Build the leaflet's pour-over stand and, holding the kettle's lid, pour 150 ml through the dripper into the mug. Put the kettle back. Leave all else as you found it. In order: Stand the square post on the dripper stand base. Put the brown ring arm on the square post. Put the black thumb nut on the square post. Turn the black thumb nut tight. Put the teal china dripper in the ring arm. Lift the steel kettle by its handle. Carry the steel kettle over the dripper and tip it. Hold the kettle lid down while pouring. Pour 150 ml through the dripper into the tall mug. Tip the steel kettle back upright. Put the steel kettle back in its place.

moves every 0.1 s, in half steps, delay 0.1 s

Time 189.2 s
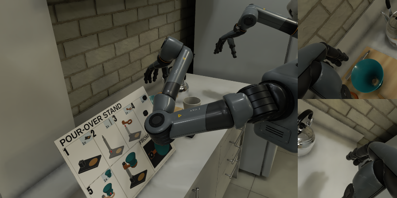C527 R604600565500600500440500580096t517487622i529606624m506607625r482607621e703578532 L512615507501600500559499420096t517513622i529394623m506393625r482393621e509611410

hold
R500496500 L500496500
R500486500e500488500 L500486500e500486500
R500474500e500472500 L500474500e500472500
R501462498e500462500 L501462498e500462500
R501452498e499458502 L501454498e499458502
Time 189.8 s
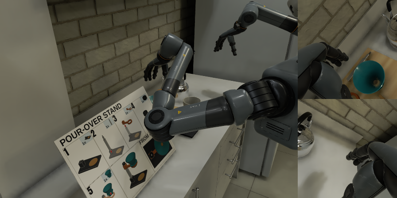C527 R604596565500600499440501580096t517487622i529606624m506607625r482607621e703575532 L512611508501600500559499420096t517513622i529394623m506393625r482393621e509608410

R500446500e497456501 L500446500e498454504
R500456500e499460502 L500454500e499458502
R500460500e500460500 L500458500e500460500
R500462500e500458500 L500460500e500460500
R500460500e500460500 L500460500e500460500
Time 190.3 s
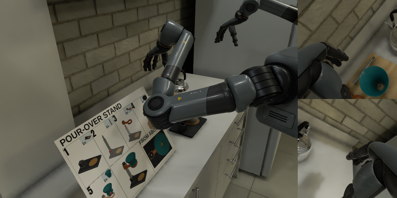C527 R604583565500600499440500580096t517487622i529606624m506607625r482607621e703564532 L512598508501600500559499419096t517513622i529394623m506393625r482393621e509597411

R500458500e500460500 L500460500e500460500
R500458500e500460500 L500460500e500460500
R500460500e500460500 L500460500e501460498
R501460498e500458500 L501458498e501458498
R501456498e501454498 L501456498e501456498
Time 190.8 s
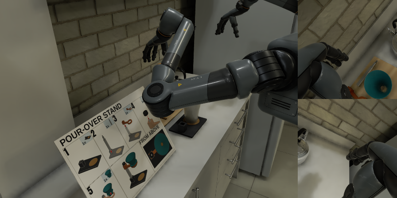C527 R604572565500600500440500580096t517487622i529606624m506607625r482607621e702553532 L512587508501600500559499420096t517513622i529394623m506393625r482393621e509586411

R500456500e500454500 L500456500e500456500
R500458500e500456500 L500458500e500456500
R500464500e503458499 L500466500e500460496
R500476500e504466497 L500478500e501470494
L500488500
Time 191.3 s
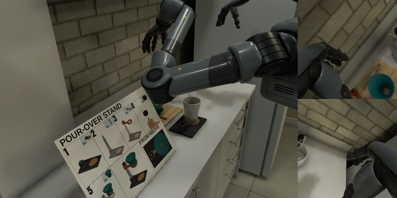C527 R604561565500600500440500580096t517487622i529606623m506607625r482607621e703541532 L512576507501600500559499420096t517513622i529394623m506393625r482393621e509574411

R500498500
L500500500
hold
hold
hold
B499500504
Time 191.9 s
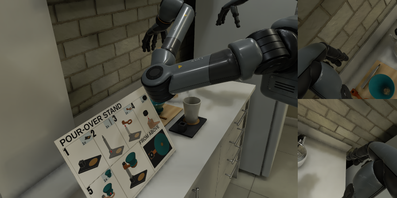C527 R604561565500600499440501580096t517487622i529606623m506607625r482607621e703539532 L512576507501600500559499420096t517513622i529394623m506393625r482393621e509572410

B498500511
B497500521
L497498496 B496500530
R497498496 B495500538
L497500496 B494500545
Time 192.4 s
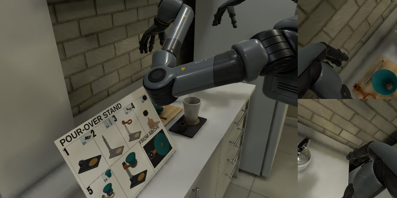C527 R597561563500600499436500577096t517487622i529606623m506607625r482607621e698539535 L509575500501600500564499423096t517513622i529394623m506393625r482393621e511572403

B493500551
R498500499 B491500558
L501498498 B490499564
R500498497 L501498496 B490499569
B490499573
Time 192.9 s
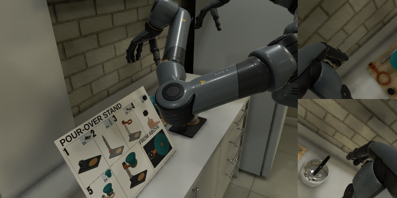C527 R572561549500600499422501563096t517487622i529606623m506607625r482607621e676539542 L498576470501600500578499437096t517513622i529394623m506393625r482393621e519572375

B489499578
B488499581
B488499583
B488499583
B488499583
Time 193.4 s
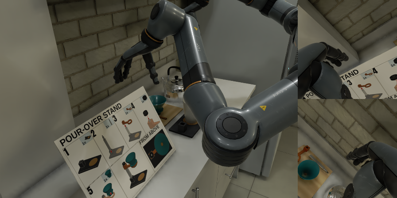C527 R542561520500600500407501538096t517487622i529606623m506607625r482607621e643539544 L493576423501600500593499462096t517513622i529394623m506393625r482393621e542572338

B488499582
B488499581
B488499578
B489499574
B490499569
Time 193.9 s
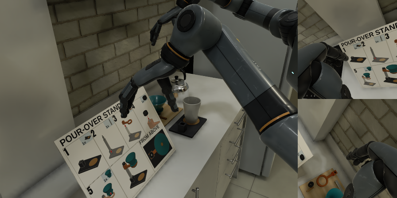C527 R520561482501600500400501508096t517487622i529606623m506607625r482607621e610539536 L504576375501600500600499492096t517513622i529394623m506393625r482393621e575572309

B491499564
B492499558
B492499552
B493499545
L500500502 B495499537
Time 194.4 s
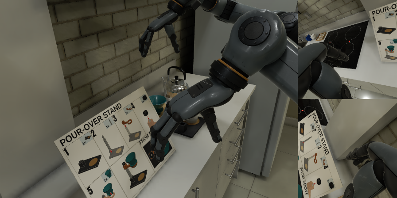C527 R512561450501600500401501484096t517487622i529606623m506607625r482607621e587539523 L522576342501600501599499516096t517513622i529394623m506393625r482393621e607572294

R502500504 B496500529
L498500504 B497500522
B498500513
R500500502 L498498504
hold
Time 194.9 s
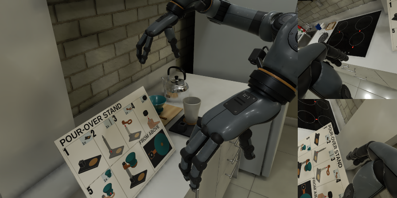C527 R511561436500600500403500474096t517487622i529606623m506607625r482607621e578539516 L531576329500600501597499526096t517513622i529394623m506393625r482393621e621572291

hold
hold
hold
hold
hold
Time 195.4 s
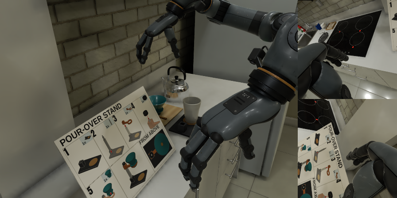C527 R511561436501600500403500474096t517487622i529606623m506607625r482607621e578539516 L531575329501600500597499526096t517513622i529394623m506393625r482393621e620572291

R502500498498502500500
R502504496494504496500
R507506490488506493500
R509508487481510489500
R513510483475514484500e510496507
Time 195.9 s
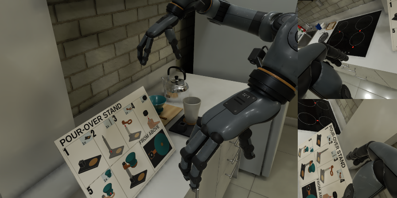C527 R513562434504600493403503478096t517487622i529606623m506607625r482607621e578539516 L531575329501600501597499526096t517513622i529394623m506393625r482393621e620572291

R516510477469518480500e510496507
R516510473464524475500e510498507
R516510473458530471500e513500509
R516504473454534465500e515500511
R514500471451540458500e511504509
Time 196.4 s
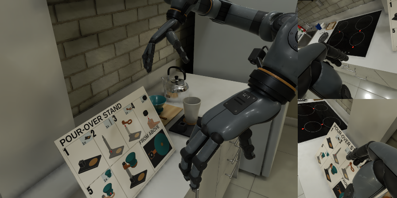C527 R517564426521589459402521496096t517487622i529606623m506607625r482607621e581539518 L531576329501600501597499526096t517513622i529394623m506393625r482393621e620572291

R508494472447546454500e515502511
R502490476443552448500e517502511
R493486483440558440500e517504511
R483482491438562434500e519498511
R472482502439568428500
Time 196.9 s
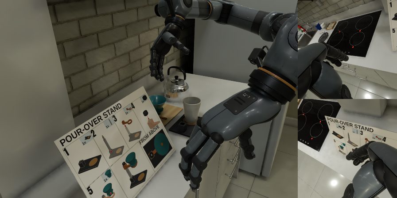C527 R518560418521541412429569515096t517487622i529606623m506607625r482607621e585540520 L531575329501600501597499526096t517513622i529394623m506393625r482393621e620572291

R459484515439572422500
R446488528438576417500
R437496544436580411500e521492510
R430508559434582407500e523488510
R426520577434586405500
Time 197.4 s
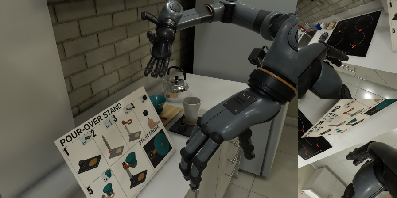C527 R501555425461490408505599487096t517487622i529606623m506607625r482607621e590539523 L531575329501600501597499526096t517513622i529394623m506393625r482393621e620572291

R428534591433588403500
R435548604430588405500
R444560614428588407500
R455572623428588411500
R467578628428590415500
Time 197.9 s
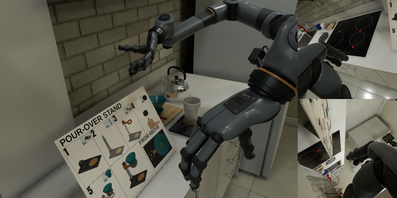C527 R482569455405516472532540414096t517487622i529606623m506607625r482607621e596536526 L531575329501600501597499526096t517513622i529394623m506393625r482393621e620572291

R481584629427592419500
R495586626429592425500
R509586627431592431500
R520582622434592439500
R530580616438592446500
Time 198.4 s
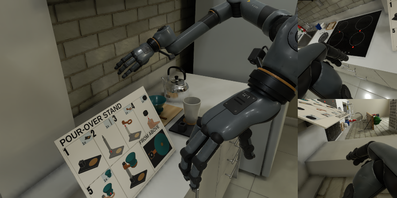C527 R481594492437576514453477415096t517487622i529606623m506607625r482607621e601533527 L531575329501600501597499526096t517513622i529394623m506393625r482393621e620572291

R537574609443588452500
R543566599449584458500
R546558591454582465500
R548554584460578471500
R547546575464572475500
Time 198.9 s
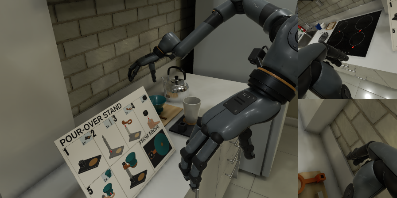C527 R494614520483598501402483491096t517487622i529606623m506607625r482607621e605529527 L531575329501600501597499526096t517513622i529394623m506393625r482393621e620572291

R545538567469564480500
R544534555475556482500
R539528547481548487500
R534520536485540489500
R526514528491530491500
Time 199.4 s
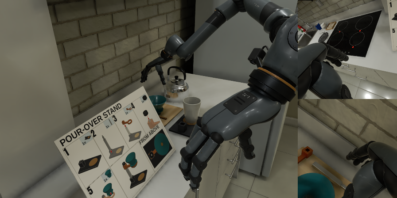C527 R506624535494598482411503546096t517487622i529606623m506607625r482607621e607527526 L531575329501600500597499526096t517513622i529394623m506393625r482393621e620572291

R519510519494520496500
R509506511496510498500
hold
hold
hold
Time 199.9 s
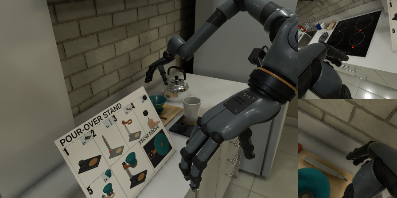C527 R510626539495597478418509557096t517487622i529606623m506607625r482607621e607526526 L531575329501600500597499526096t517513622i529394623m506393625r482393621e620572291

R500500498500500500500
R498500500t500503501i500497501m500497500r500497500
R484504505t500508502i499492501m500491500r501491500
R467508508t500511501i499489501m500488500r501488500
R461510511t500511501i499488500m500488500r501488500
R461510513t500511500i499489500m500488500r501488500
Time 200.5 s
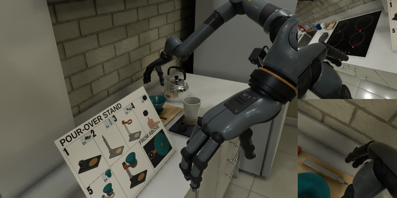C527 R505627539495597478418509557083t517497624i528596625m506597625r483596621e605530527 L531575329500600501597499526096t517513622i529394623m506393625r482393621e620572291

R461508511t500511500i499488500m500488500r501488500
R463508509t500511500i499488500m500488500r501488500
R463508509t500511500i500496500m500495500r500495500
R467512510t500503500i500496500m500495500r500495500
R473516508t500503500
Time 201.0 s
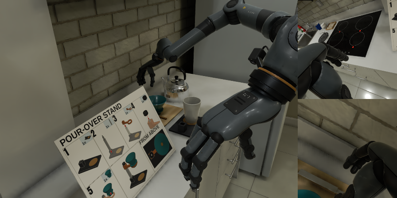C527 R495630542495597477418509556052t517513624i527581625m506581625r484581621e599540527 L531575329500600500597499526096t517513622i529394623m506393625r482393621e620572291

R481520507502498500500t500499500i500499500m500499500
R488520503t500509499i500495499m500498499
R494522502t500502500i500499500m500499500
R498526500t500506500i500496500m500497500
R502526500t500498500i500501500m500500501
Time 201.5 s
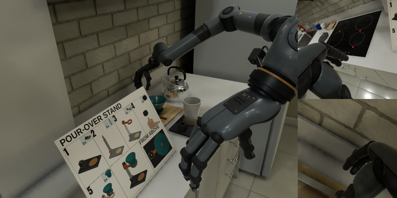C527 R491635543496597478417509556044t517517624i526577625m506578624r485578621e595548527 L531575329501600500597499526096t517513622i529394623m506393625r482393621e620572291

R502528498i500501500
R502528500m500501500
R504530498
R504526498
R502514498
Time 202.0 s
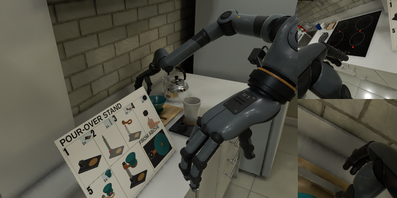C527 R492643543496597478417509556045t517516623i526578625m506578625r485578621e594552526 L531575329501600500597499526096t517513622i529394623m506393625r482393621e620572291

hold
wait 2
R500500500
R500506500t500503500i500497500m500497500r500496500
R502526498t500505500i500495500m500495500r500495500
R504546496m500495500r500495500
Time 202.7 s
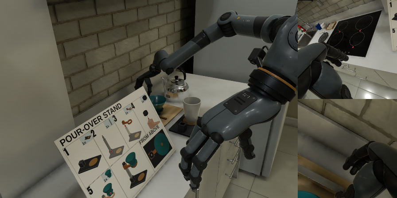C527 R492645543496597478417509556045t517516623i526577625m506578625r485577621e593554526 L531575329501600500597499526096t517513622i529394623m506393625r482393621e620572291

R504554494t500504500i500495500m500495500r500495500
R504548496t500504500i500495500m500495500r500495500
R504536498i500495500m500495500r500495500
R502522498t500504500i500495500m500495500r500495500
Rt500504500i500495500m500495500r500495500
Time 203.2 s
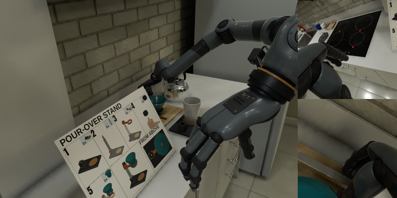C527 R493657542496597478418509556030t517523624i526569625m506569625r485569621e592562525 L531575329501600500597499526096t517513622i529394623m506393625r482393621e620572291

Rt500504500i500499500m500499500r500495500
Rt500504500i500501500m500501500r500495500
R500500500t500504500r500494500
Rt500505500r500494500
Rt500505500r500500499
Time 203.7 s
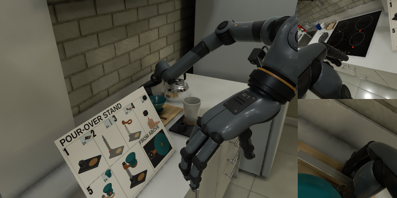C527 R493658542495597478417509556022t517528624i525567625m506567625r486562621e592563524 L531575329501600500597499526096t517513622i529394623m506393625r482393621e620572291

Rt500505500
R500488500t500502499i500498499m500498499
R498456500502496500500t501516494i499490497m500494498r500498500
R496424498506490498500t503528487i499483494m500491496r500497499
R492402493514482497500t504532484i498481493m500490496r500496499
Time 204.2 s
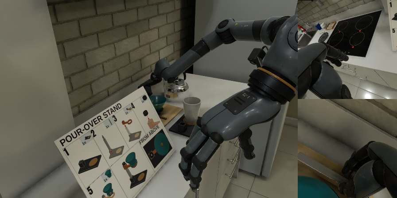C527 R493654542496598479417508555012t517536622i525564624m506565624r486561621e592560525 L531575329501600500597499526096t517513622i529394623m506393625r482393621e620572291

R491398485522474498500t499486505i501508503m500503502r500501501
R492410473530466496500t499487507i500503503m500501503r500498501
R495426462534462498500t500489506i500501502m500500503r500497501
R499446454534460500500t500499502i500497501m500497501r500495500
R504462446536460500500t500504500i500495500m500495500r500495500
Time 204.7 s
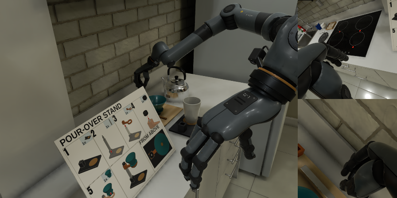C527 R491630537500600501405500533007t517538623i525561625m506561624r487557621e596545527 L531575329501600500597499526096t517513622i529394623m506393625r482393621e620572291

R508474438536460502500t500504500i499495500m500495500r500496500
R515484433536462502500i499494500m500495500r500497500
R521490429536462504500i499494500m500495500
R525496426534462506500t501511496i499493497m500496498
R531500422534462506500t503526488i499485493m500493496
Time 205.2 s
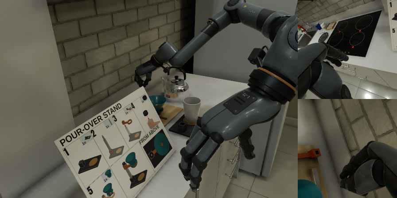C527 R493623522491594534400493494000t517542624i524554625m506554625r487552621e600539528 L531575329501600500597499526096t517513622i529394623m506393625r482393621e620572291

R536504418536462504500t504526488i499486493m500493496
R540506419538462505500t503516493i499490496m500496498
R546506419538462507500t502507497i500495498m500498499
R552506419536462506500t501500500i500499500m500500501
R558504422536462504500t501500500
